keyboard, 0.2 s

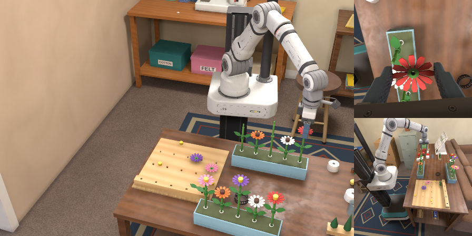R 473 1020 1324, 0 100 1, -34 1 -94, 58. Base. Camera 1279, -2 58 81, 100 3 0

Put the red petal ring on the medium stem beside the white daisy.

> d4 f3 w11 x2
